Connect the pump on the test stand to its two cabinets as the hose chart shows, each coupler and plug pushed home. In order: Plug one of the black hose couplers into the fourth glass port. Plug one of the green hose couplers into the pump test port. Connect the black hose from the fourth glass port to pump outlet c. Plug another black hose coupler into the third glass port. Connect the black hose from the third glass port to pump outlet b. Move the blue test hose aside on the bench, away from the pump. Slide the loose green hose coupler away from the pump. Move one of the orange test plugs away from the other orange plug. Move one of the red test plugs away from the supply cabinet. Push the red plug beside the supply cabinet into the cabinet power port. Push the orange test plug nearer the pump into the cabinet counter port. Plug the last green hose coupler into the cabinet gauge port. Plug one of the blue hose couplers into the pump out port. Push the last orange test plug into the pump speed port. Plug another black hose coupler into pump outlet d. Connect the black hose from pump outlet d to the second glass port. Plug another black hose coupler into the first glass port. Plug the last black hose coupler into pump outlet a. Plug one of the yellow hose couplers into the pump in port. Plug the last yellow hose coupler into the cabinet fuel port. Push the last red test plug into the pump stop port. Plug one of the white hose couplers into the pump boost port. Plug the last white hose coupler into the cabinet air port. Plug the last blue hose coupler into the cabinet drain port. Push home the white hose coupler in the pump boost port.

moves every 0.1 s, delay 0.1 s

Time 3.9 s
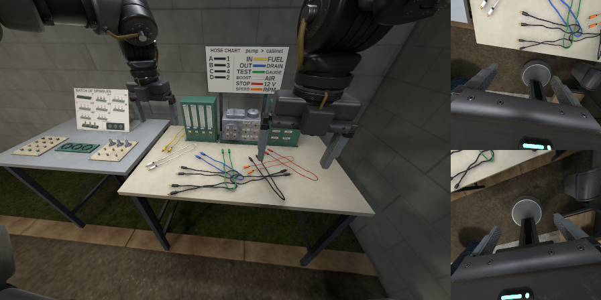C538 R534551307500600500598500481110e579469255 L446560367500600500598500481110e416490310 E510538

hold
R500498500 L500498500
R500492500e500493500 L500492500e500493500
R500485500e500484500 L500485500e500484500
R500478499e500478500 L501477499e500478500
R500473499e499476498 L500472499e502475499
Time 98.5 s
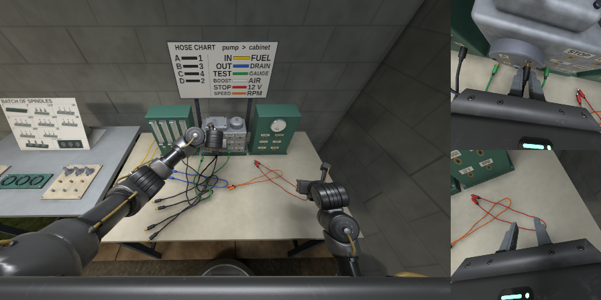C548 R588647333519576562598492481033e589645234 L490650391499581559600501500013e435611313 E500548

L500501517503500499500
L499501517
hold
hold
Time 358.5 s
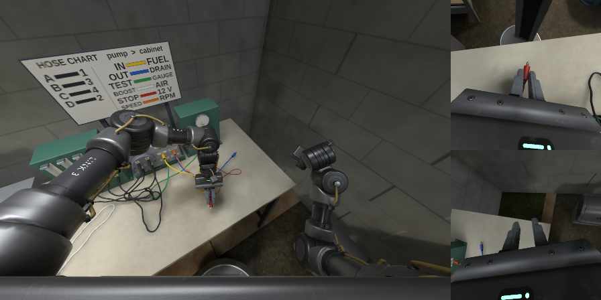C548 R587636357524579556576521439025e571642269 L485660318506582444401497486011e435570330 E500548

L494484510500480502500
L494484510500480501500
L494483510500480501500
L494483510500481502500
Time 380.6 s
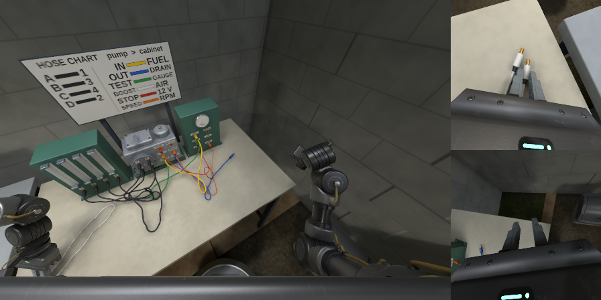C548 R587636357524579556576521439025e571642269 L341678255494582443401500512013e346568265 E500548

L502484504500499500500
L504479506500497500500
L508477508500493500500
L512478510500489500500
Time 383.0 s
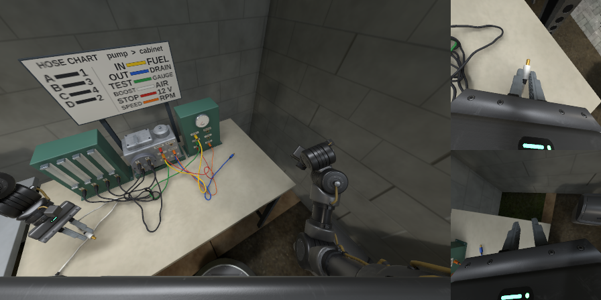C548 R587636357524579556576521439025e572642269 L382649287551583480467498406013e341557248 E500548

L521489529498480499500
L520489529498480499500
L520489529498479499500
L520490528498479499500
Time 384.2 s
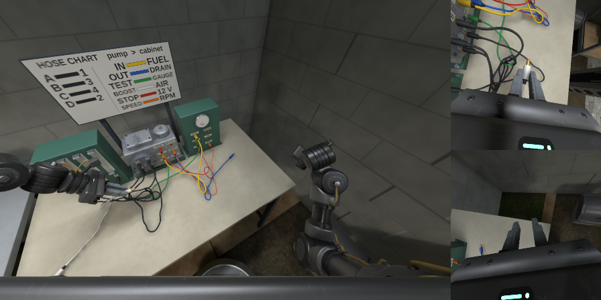C548 R587636357524579556576521439025e572642269 L406637321556580521548489413013e342558254 E500548

L518490529499480498500e504498517
L519489528499480498500
L518489528500480498500
L518489528500480498500
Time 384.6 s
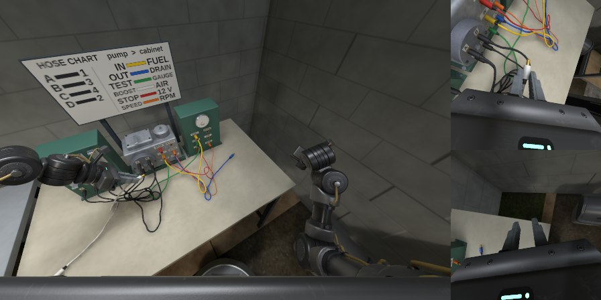C548 R587636357524579556576521439025e572642269 L414633333551579535570486430013e344557261 E500548

L518489529500479497500
L519489529500479497500
L518489529500480498500
L517490528500480498500
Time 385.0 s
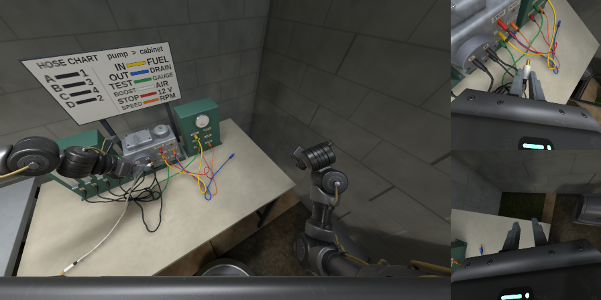C548 R587636357524579556576521439025e572642269 L421629344542577548586483453013e347558272 E500548

L517494526500480497500e517497535
L516499525500480497500e518498536
L514505523499480496500e519502534
L513511522498480495500e521505533
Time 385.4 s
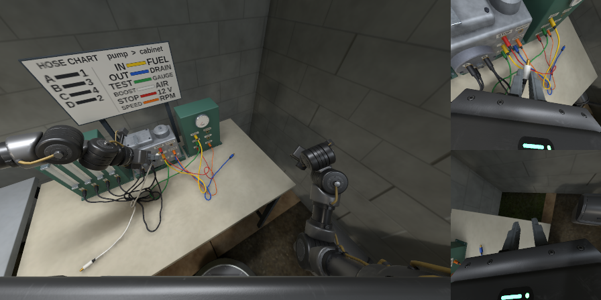C548 R587636357524579556576521439025e572642269 L428626355530576557595479478013e354557285 E500548

L512514520498480495500
L511516520499480495500
L511516519500481494500
L511516520500481494500
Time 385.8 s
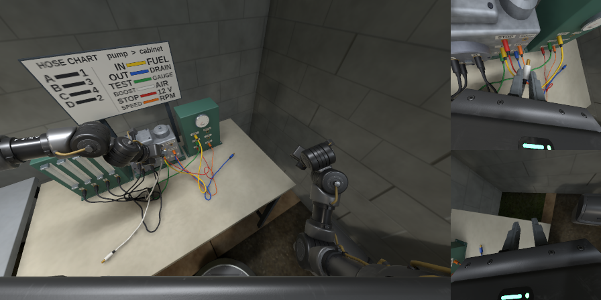C548 R587636356524579556576521439025e572642269 L433631364519576562596472506013e363560298 E500548

L511516520500481494500
L512516520501481494500
L511514518501482495500e524530516
L509512514501485496500e520547505
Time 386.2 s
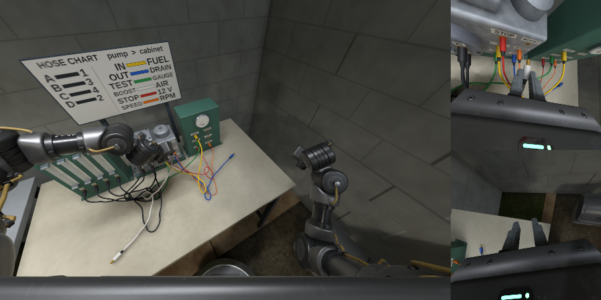C548 R587636357524579556576521439025e572642269 L437638372508575566588464530013e373565308 E500548

L505509509501489497500e513547497
L502506506501493498500e509532496
Le506517497
L501501501500499500500
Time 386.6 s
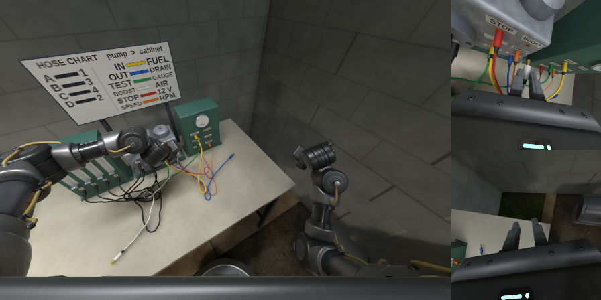C548 R587636357524579556576521439025e572642269 L440642376501574567580459544013e379581308 E500548

L501500500e502508498
Le501508497
hold
hold
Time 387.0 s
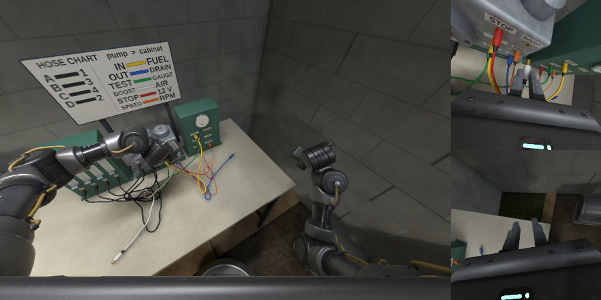C548 R587636357524579556576521439025e571642269 L440642377500574567580460544013e380585307 E500548

hold
hold
L498500502
L495500505e498506496
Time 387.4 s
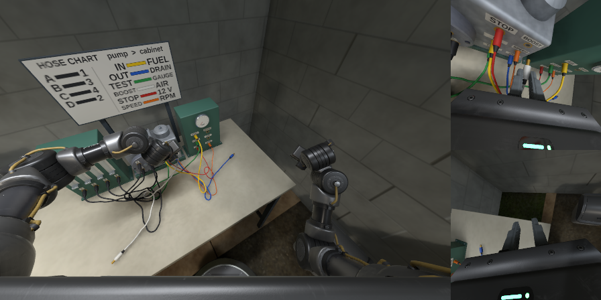C548 R587636357524579556576521439025e572642269 L440642377500574567580460544013e380585307 E500548

L492500508e496510493
L490501509
L490500510
L492501510
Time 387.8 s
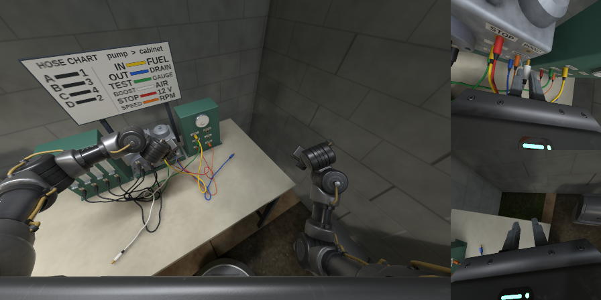C548 R587636357524579556576521439025e572642269 L438642380500574567580460544013e379587305 E500548

L494500509
L495500508500499499500
L496499506
L497500506
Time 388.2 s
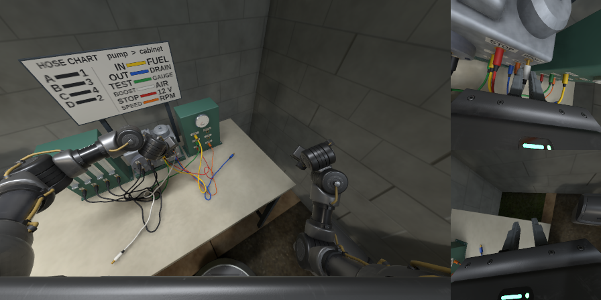C548 R587636357524579556576521439025e571642269 L435643383500574567580459545013e378587305 E500548

hold
hold
hold
L499500502
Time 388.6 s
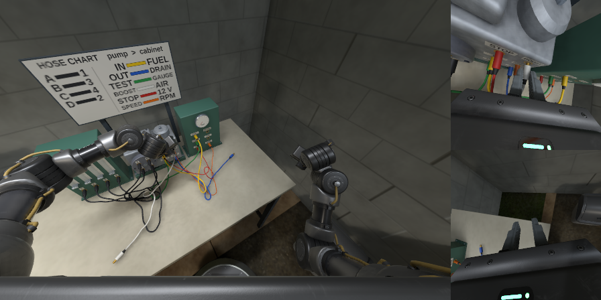C548 R587636357524579556576521439025e571642269 L434643384500574567579459545013e378587305 E500548

hold
hold
L498500504501500501500
L497500506502499501500
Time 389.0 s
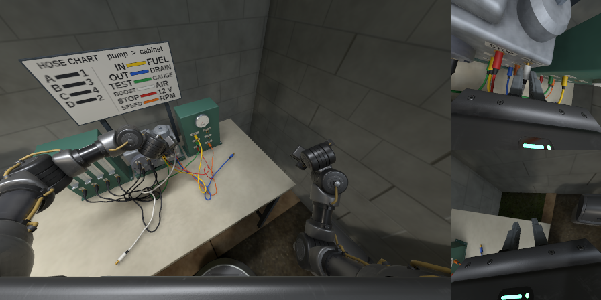C548 R587636357524579556576521439025e571642269 L434643384500574567579459545013e378587305 E500548

L494500511503499501500
L491500516503498501500
L491500517
L493500513502498501500
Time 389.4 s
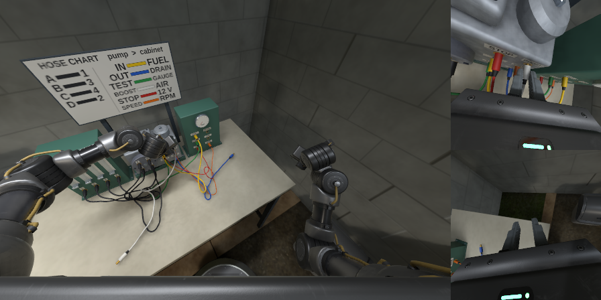C548 R587636357524579557576521439025e571642270 L433643386500573568580459544013e378587306 E500548

hold
hold
hold
hold
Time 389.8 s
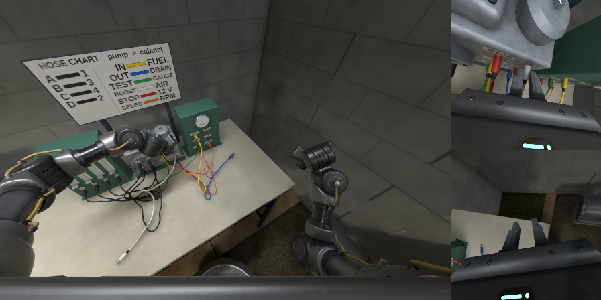C548 R587636357524579557576521439025e571642270 L433643387500574568580460544013e378587306 E500548

hold
L494500510502498501500
L495500508
L495500510505497502500
